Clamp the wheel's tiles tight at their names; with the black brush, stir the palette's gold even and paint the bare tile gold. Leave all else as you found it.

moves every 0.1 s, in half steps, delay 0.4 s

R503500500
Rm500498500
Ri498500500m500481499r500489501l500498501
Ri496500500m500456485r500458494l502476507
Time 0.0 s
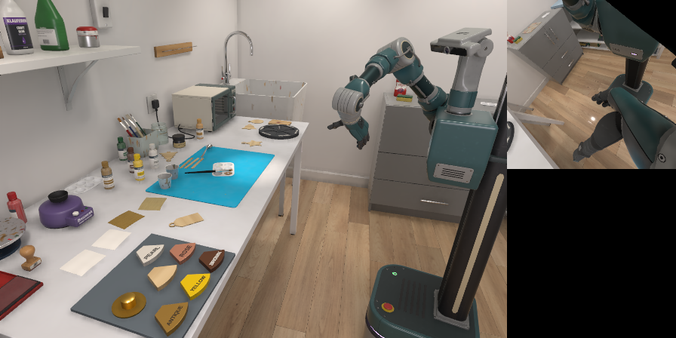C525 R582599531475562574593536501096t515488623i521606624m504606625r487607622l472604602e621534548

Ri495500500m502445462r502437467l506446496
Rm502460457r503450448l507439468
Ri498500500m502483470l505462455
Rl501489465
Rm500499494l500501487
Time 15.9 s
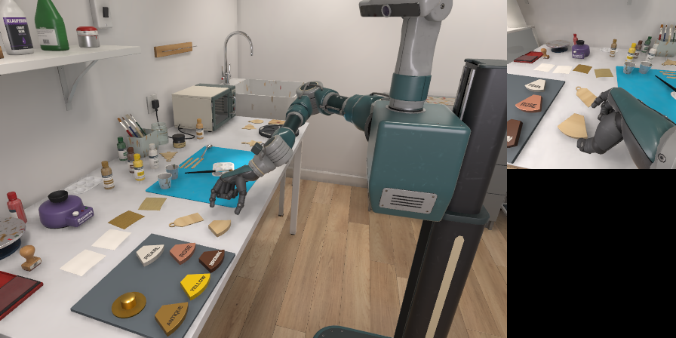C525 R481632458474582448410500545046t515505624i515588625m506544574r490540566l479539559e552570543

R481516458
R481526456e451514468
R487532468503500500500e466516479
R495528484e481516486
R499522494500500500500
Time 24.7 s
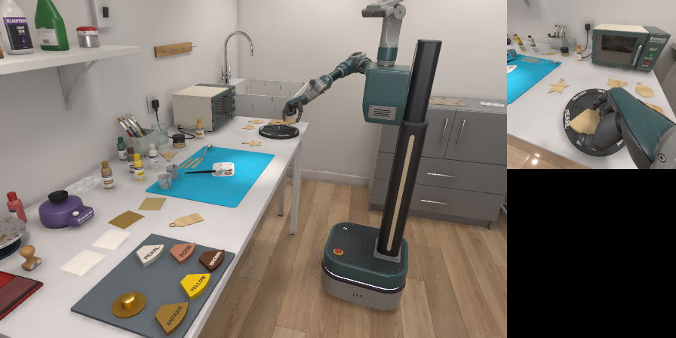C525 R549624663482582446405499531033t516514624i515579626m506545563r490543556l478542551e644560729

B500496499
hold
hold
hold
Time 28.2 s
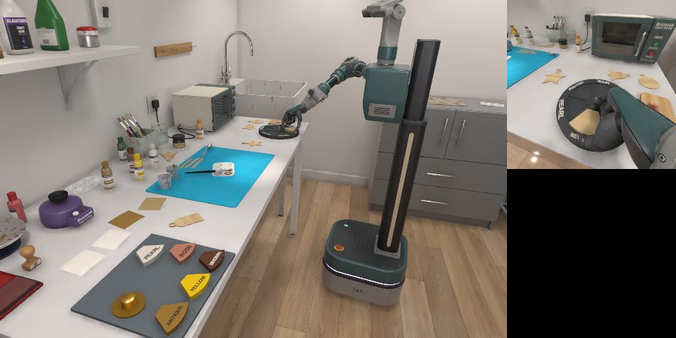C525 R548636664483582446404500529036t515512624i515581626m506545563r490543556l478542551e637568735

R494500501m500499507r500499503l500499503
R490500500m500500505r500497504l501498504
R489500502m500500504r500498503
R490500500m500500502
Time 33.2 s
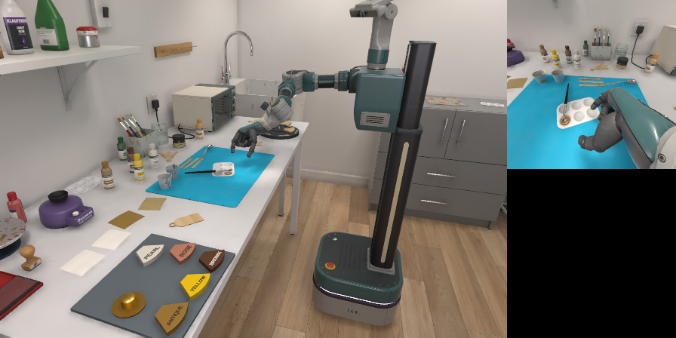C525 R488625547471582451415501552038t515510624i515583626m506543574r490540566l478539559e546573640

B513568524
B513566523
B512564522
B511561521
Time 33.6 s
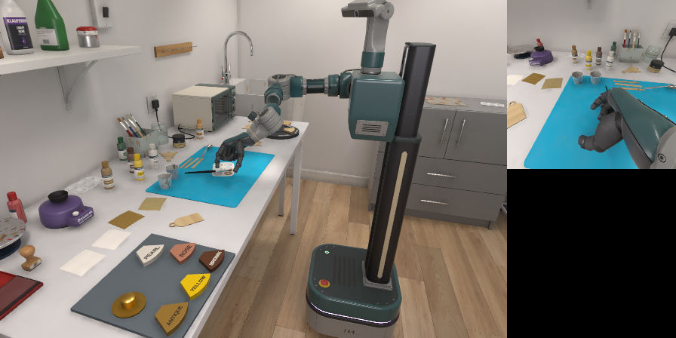C525 R476625506475582449411501545038t515510624i515583626m506543574r490540566l478539559e524573600

B510557520
B510552518
B509547516
B508540514
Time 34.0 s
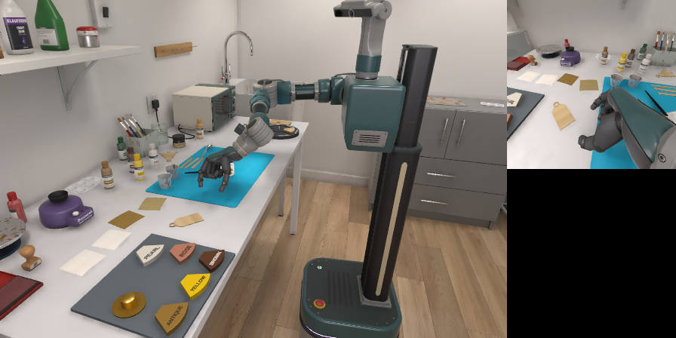C525 R467625471478582447408501539038t515510624i515583626m506543574r490540566l478539559e510573568

B507533511
B505526509
B504519506
B502511504
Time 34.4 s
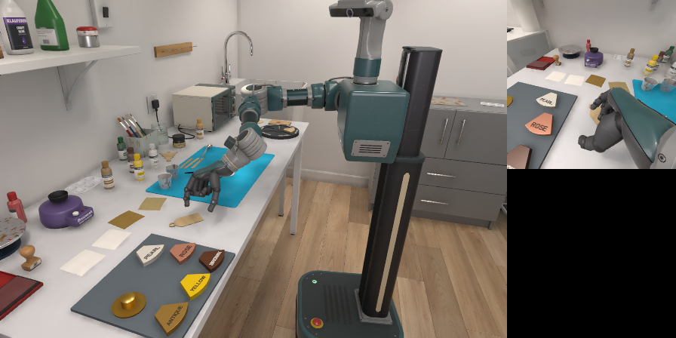C525 R463626445481582446406501535038t515510624i515583626m506543574r490540566l478539559e501573544

hold
hold
R497508478t500499500i500502500e503532480 B500500500
R489520449t500495500i500506500e508564453
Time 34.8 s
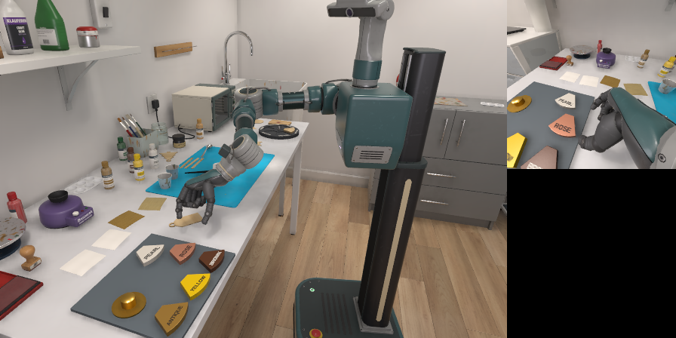C525 R462625433482582446405501533038t515510624i515583626m506543574r490540566l478539559e497573534

R484532428e513570432
R482534424500502503500e517548425
R489538444
R496540469
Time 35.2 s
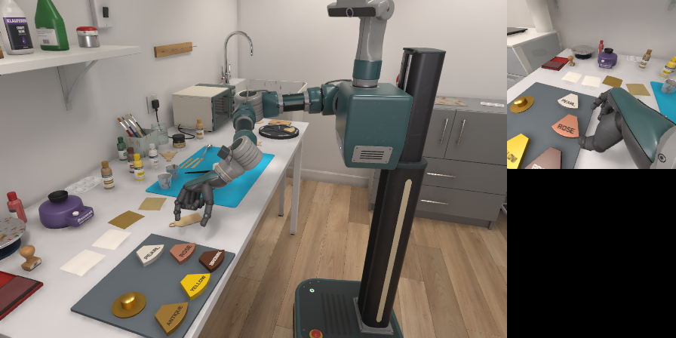C525 R461627431482582446405501532039t515510624i515584626m506543574r490540566l478539559e497575532

R497534490
R500522497
R503512500
hold
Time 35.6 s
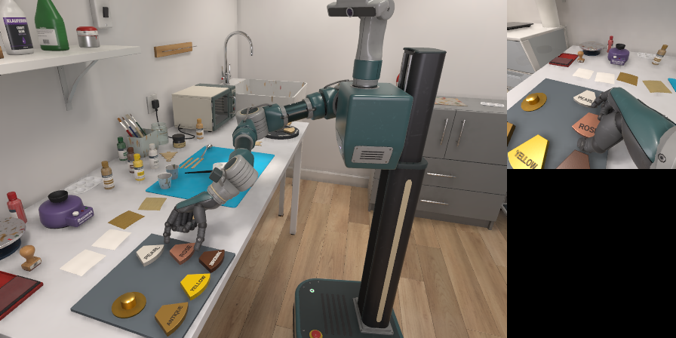C525 R458636417481582446406500533046t515506624i515589626m506543574r490540566l478539559e501587517

hold
R502498501
hold
hold
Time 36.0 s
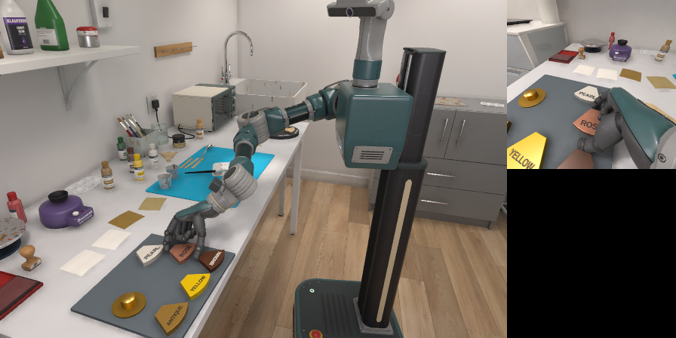C525 R458639416481582446406500533046t515506624i515589626m506543574r490540566l478539559e501589516

R502498501
hold
R502498501
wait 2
Rt500506500i500496500
R499498502t500511500i500490500
Rt500512500i500489500
Rt500509500i500490500
R502500501t501502500i501498500
R502494501t501506499i501494499m500500497r500500497l501501498
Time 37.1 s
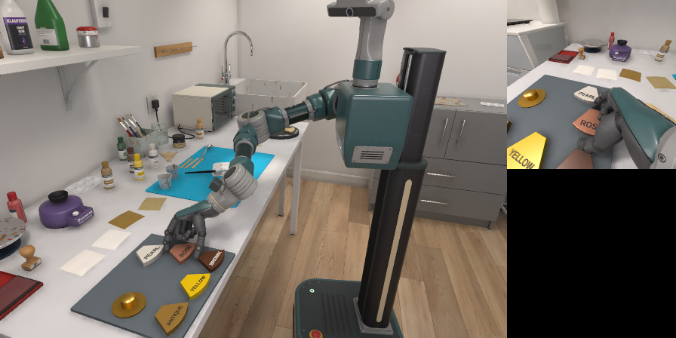C525 R458639417481582446406500533042t515508624i515586626m506543574r490540566l478539559e501589516

R503468502t501508499i501492499
R506440509500504500500t500511499i500489499m500500497r500500497l501500497
R513434540500514500500m500500497r500500497l501500498
R522448574500522500500m500500497l500500498
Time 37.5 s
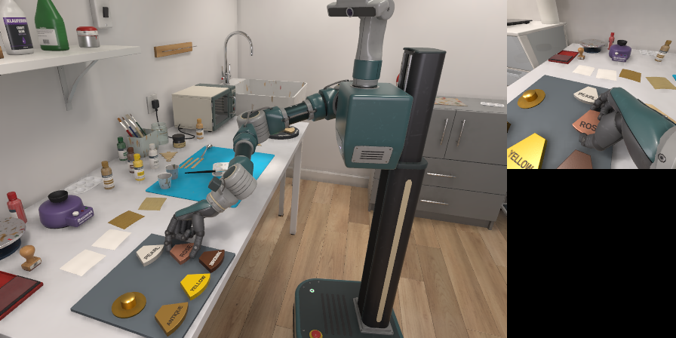C525 R457638417481582446406500533033t515514625i515580626m506543573r490540565l479539559e501588517

R528470602500528500500m500500497r500500497l500500498
R531490611500532500500
R532498614500534500500m500500497r500501497l500501498e497490568
R533500613500534500500e496466562
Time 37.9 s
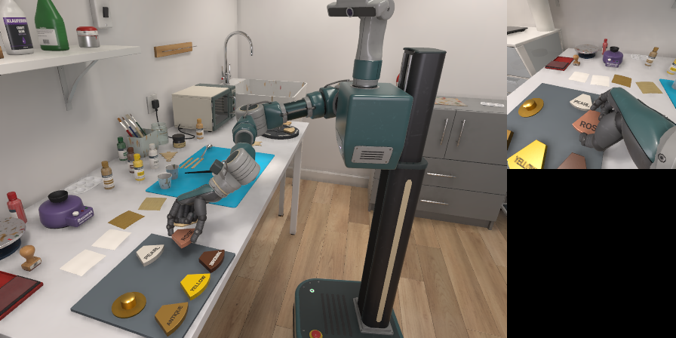C525 R459626425476582448409500541032t515515625i515580626m506543569r490540561l479540556e499582523

R534500614500536500500m500500497r500501498l500501498e497448558
R534502614501538498500e499442547
R533502613501540498500e502442544
R532502614501542498500m500501499r500501499l500501498
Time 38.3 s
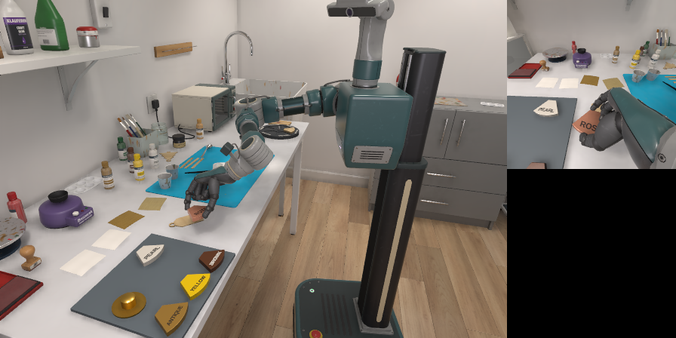C525 R465625449464581454421500562032t515515625i515580626m506543565r490541558l478541553e498579537

R532500614501544498500
R531502611501544498500
R532502610500546500500m500501499r499501499
R532502610500548500500
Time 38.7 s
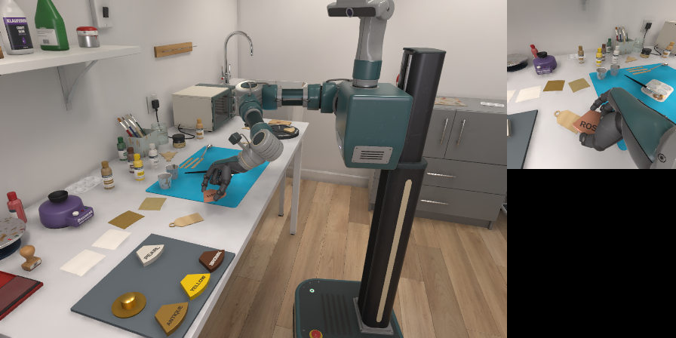C525 R471625474453582466442500581032t515515625i515580626m506544564r490541557l478541552e498569548

R531502611503548500500e510348503
R530500610503548500500e519290474
R530494616502554501500e528364503
R533500615500552497500e529466554
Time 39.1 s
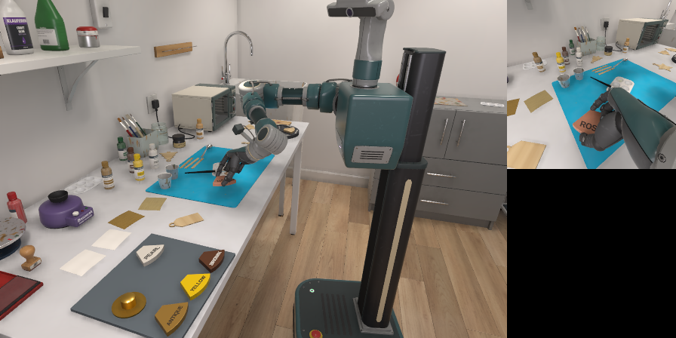C525 R477625495446582480467501594032t515515625i515580626m506545563r490543556l478542550e500571557

R530502616500550497500e529500574
R529502614501550498500e533504575
R530500610501550498500e539504577
R529498607500550500500e545504577
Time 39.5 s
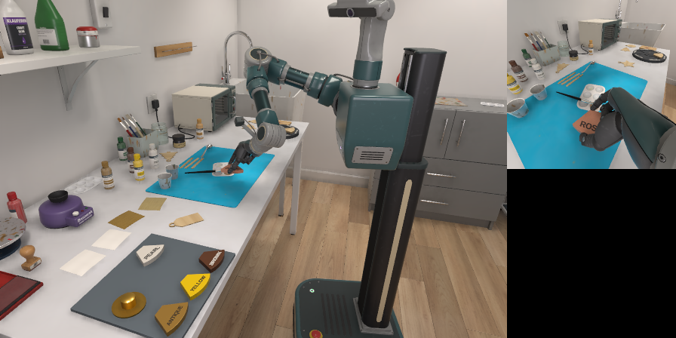C525 R483625522442581502505500600032t515515625i514580626m506545562r490543556l478542550e506544562

R529498607500550500500
R528500609500550500500
R528500609500548500500
R528500609501548498500
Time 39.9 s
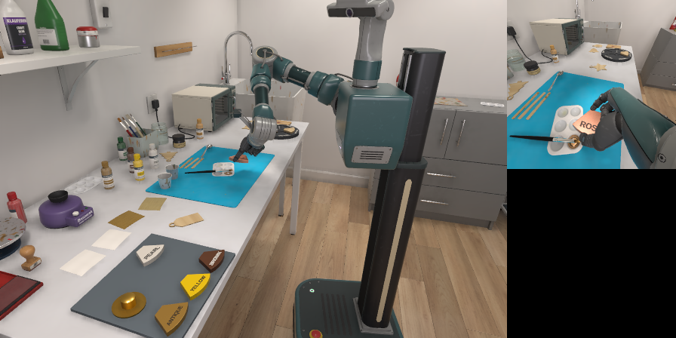C525 R489625547447582523540500592032t515515625i514580626m506545562r490543556l478542550e514544578

R528498609501548498500
R526498608500546500500
R526498608500544500500
R527500610502544501500
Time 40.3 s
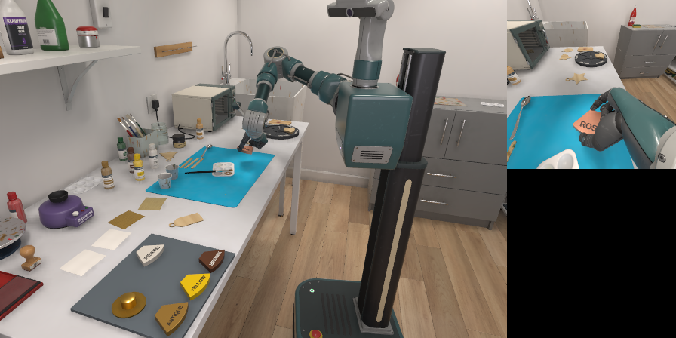C525 R495625572459582540569500572032t515515625i514580626m506545562r490543556l478542550e527546595

R527498610502544501500
R527498610500544500500
R527498610501542498500
R526500612503540500500
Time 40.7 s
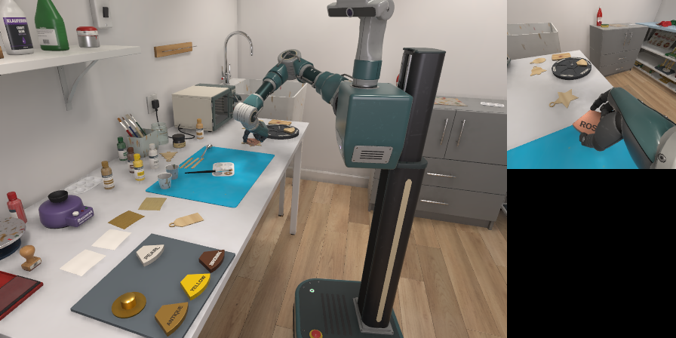C525 R501625596474582551589500545032t515515625i514580626m506545562r490543556l478542550e543550607

R526498612502538501500
R526498612502536501500
R527498610502534501500
R526498612500534500500
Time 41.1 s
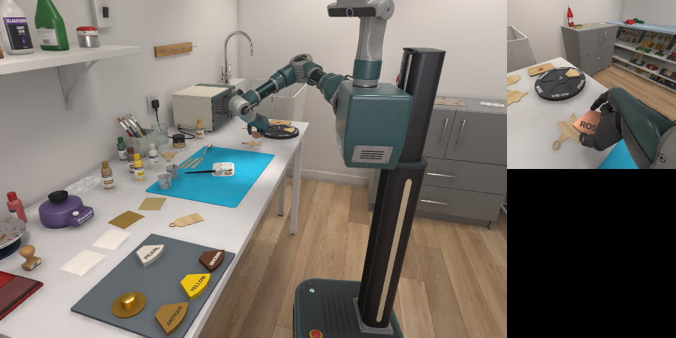C525 R507625620492582556599500515032t515515625i514580626m506545562r490543556l478542550e554555613

R526498612500532500500
R526498612503528500500e482522497
R525502606503522500500
R525508596502518501500t500511499i502489499
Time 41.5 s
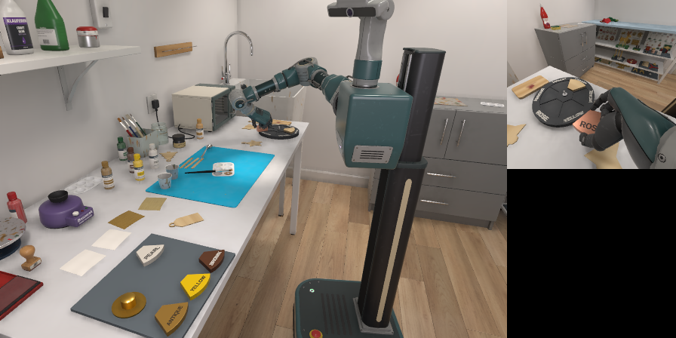C525 R513626645507582556599499489032t515515625i514580626m506545562r490543556l478542550e559558614

R517520563502510501500
R511530528
R504522508
hold
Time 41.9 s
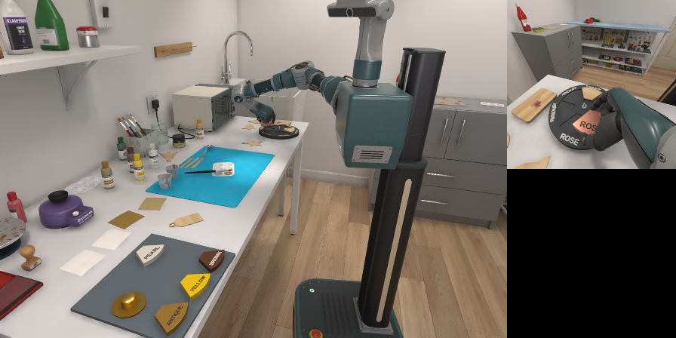C525 R519627668517582554595499470032t514515625i515580626m506545562r490543556l478542550e554562613

hold
hold
hold
hold
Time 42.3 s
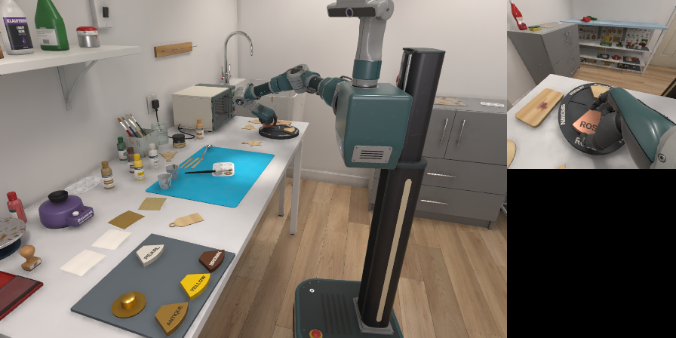C525 R520631672518582554595500469032t514515625i516580626m506545562r490543556l478542550e551564612

hold
R502498494
hold
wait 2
R503506502
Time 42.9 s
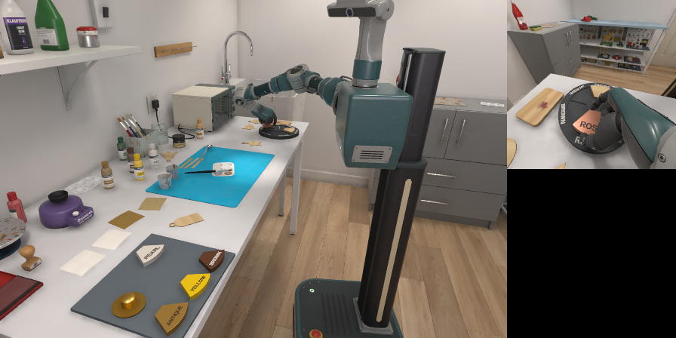C525 R520631672518582554595500469032t514515625i516580626m506545562r490543556l478542550e551564612

R505512506502498501500t502510499i500489499
R504510505
R504502501
hold
hold
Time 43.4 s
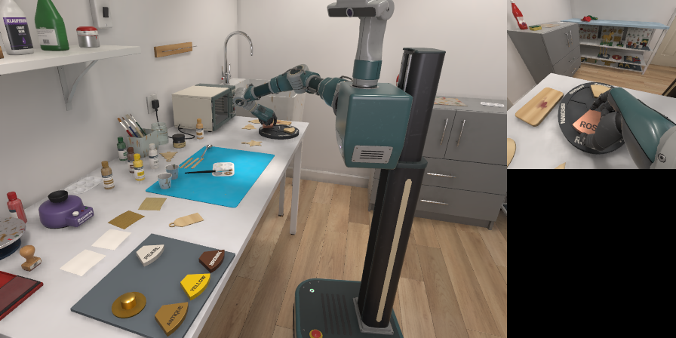C525 R520633673517582555595500470032t514515625i516580626m506545562r489543556l478542550e551565612

hold
R502500497500498500500
R501504498500496500500
R501504498
R501504498
R502502497
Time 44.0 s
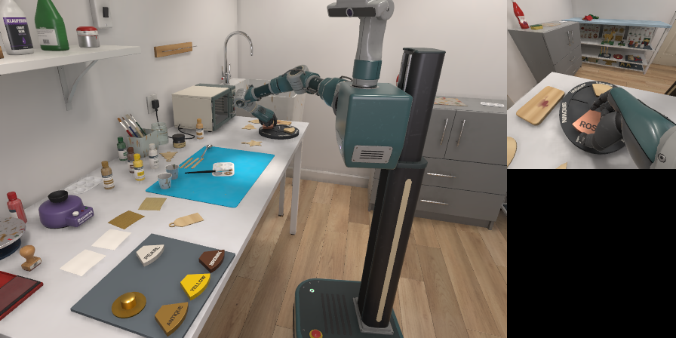C525 R520633673517582555595500470032t515515625i515580626m506545562r490543556l478542550e551565612

R502502497
hold
hold
hold
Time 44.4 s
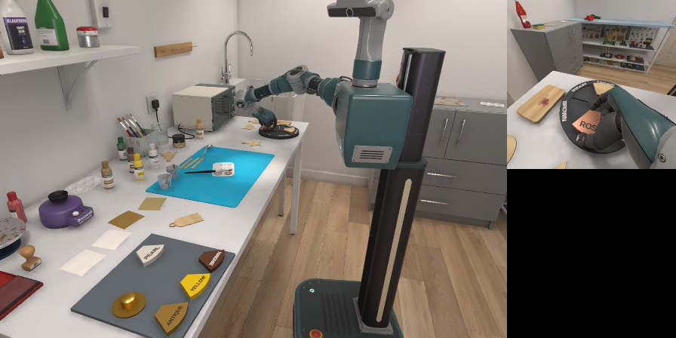C525 R520634674516582555596500472032t515515625i515580626m506545562r490543556l478542550e551566612

Rt500505499i501495499
Rt500499500i500499500
Ri500501500
Rt500499500i500502500
Rt500498500i500502500
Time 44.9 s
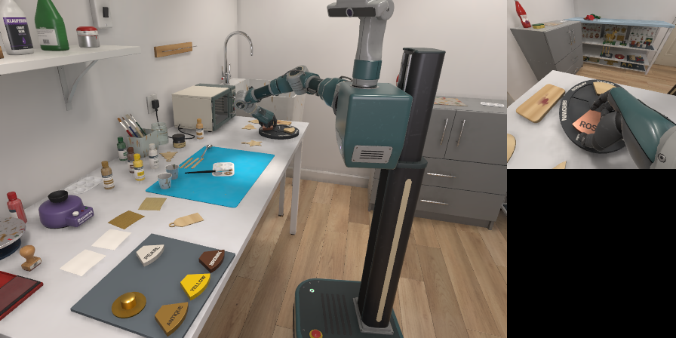C525 R520635674516582555596500472033t515515625i515580626m506545562r489543556l478542550e551566612

Rt500497500i500503500
Ri500502500m500499503r500499502l500499501
Ri500501500m500499506r501497503l501498505
R502498494r500498506l500499504
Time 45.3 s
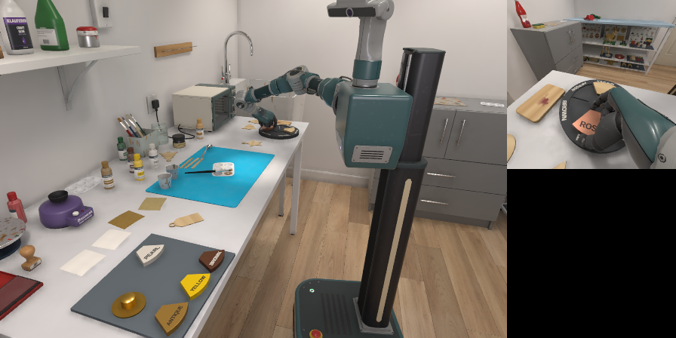C525 R520635674516582555596500472036t515513625i515582625m506545562r490543556l478542550e551566612

R502498491m500500506r500499504l500500504
R500498487m500500506r500500503l501499504
R500498487r500500502
R500498490m500500503r500500502l501499503
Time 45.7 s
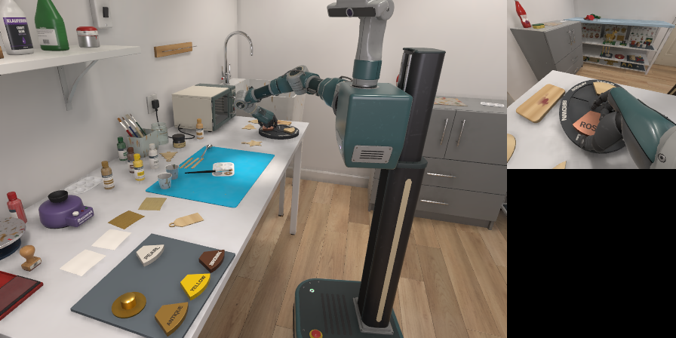C525 R520635673516582555596500472039t515510625i515584626m506544567r490540559l478540554e551566612

R503498492r500500502
R510498493r500500502
R515498494r500500502l500500501
R515498494
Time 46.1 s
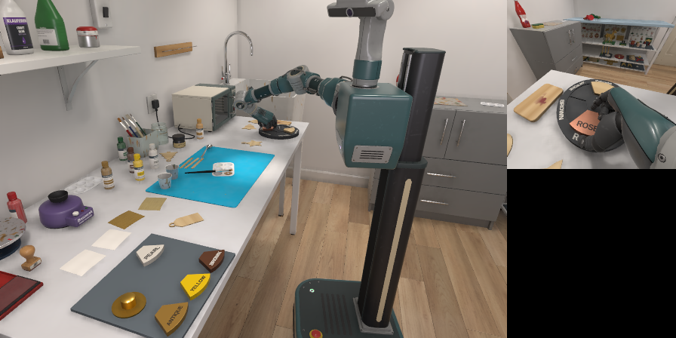C525 R520635672516582555596500472039t515510625i515584626m506544573r490540563l479539558e552565613

R511498496
hold
hold
R500492497t500501500
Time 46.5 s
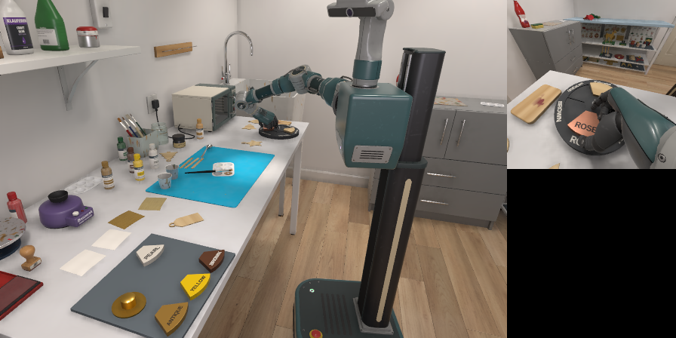C525 R522635671516582555596500472039t515510625i515584626m506544574r490540566l479539560e554565614

R498486499
R498476499
R498464499
R496460482500498500500
R491470453500494500500
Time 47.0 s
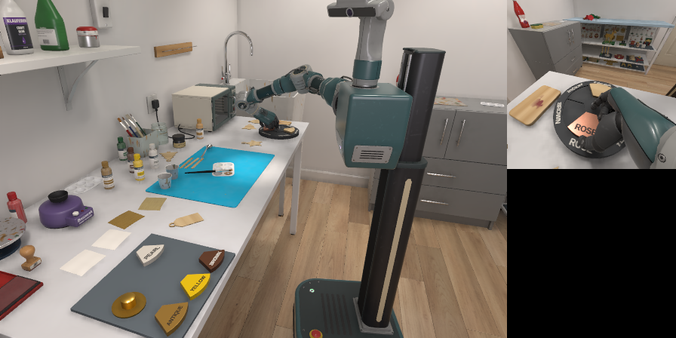C525 R522634671516582555596500472039t515510625i515584626m506544574r490540566l479539560e555565614

R486480422501486498500
R482480401501478498500
R482482388500470500500
R482486384500466500500
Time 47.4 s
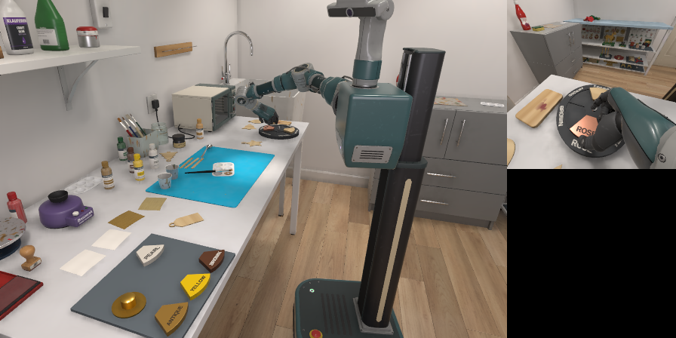C525 R521628668515582555596500473039t515510625i515584626m506544574r490540566l479539560e558562615

R482492384500462500500e507488500
R481496383500460500500e491476496
R479498382500458500500
R481500383498456499500
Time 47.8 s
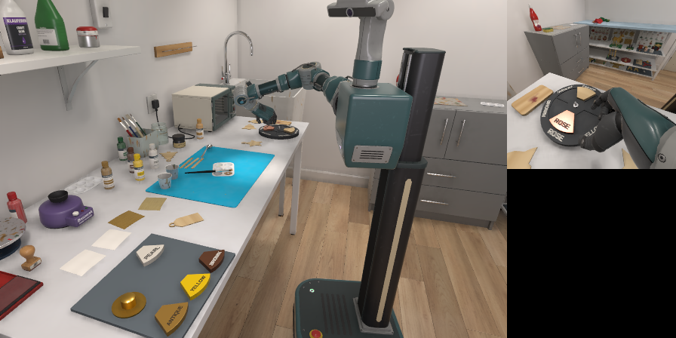C525 R517624651507582557599500488039t515510625i515584626m506544574r490540566l479539560e564561616

R481500386498454499500
R481500386498454499500e452482484
R480502384498452499500e446478482
R480502384500450500500e440480477
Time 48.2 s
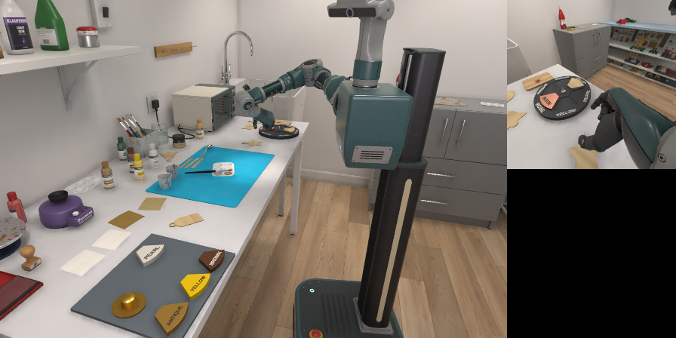C525 R511623623488581557598500521038t515510625i515584626m506544574r490540566l479539560e562558615

R481500386500448500500e433482467
R480498387500448500500
R480500387498448499500
R482500388498446499500
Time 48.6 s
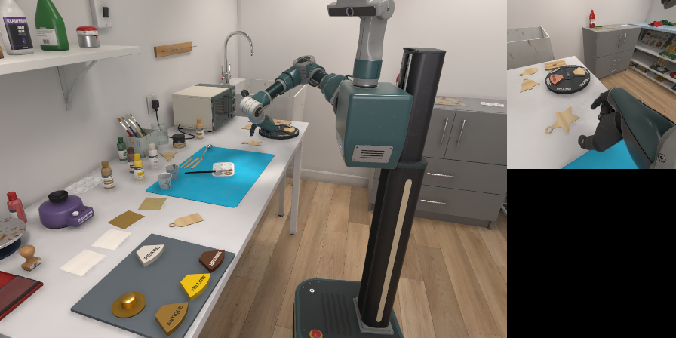C525 R506623599470582549585500553038t515510625i515584626m506544574r490540566l479539560e550554611

R479498389500446500500
R479500389500446500500e427486437
R479500389500446500500e431484433
R479498389500446500500
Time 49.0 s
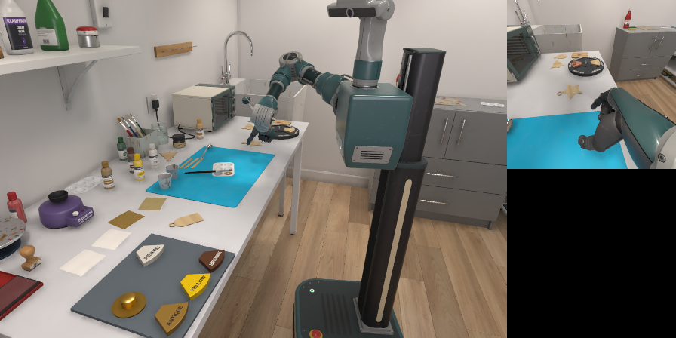C525 R501623575454582534559500581038t515510625i515584626m506544574r490540566l479539560e534550601

R478498390500446500500
R478500390500446500500
R478500390500446500500
R477498388500446500500
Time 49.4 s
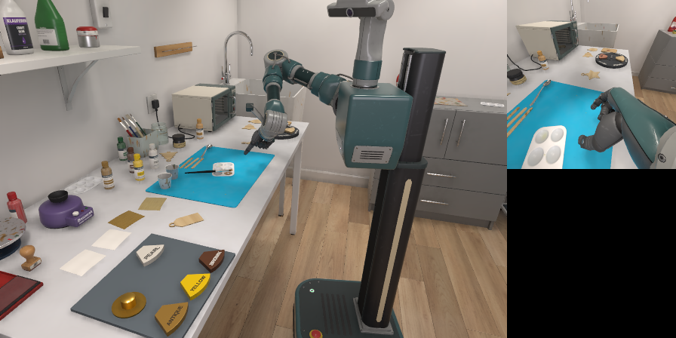C525 R497623550444582514523499597038t515510625i515584626m506544574r490540566l479539560e519548586

R476498389500448500500e471484438
R476498389500450500500e476482442
R476498389499452502500e481486446
R474500388500452500500
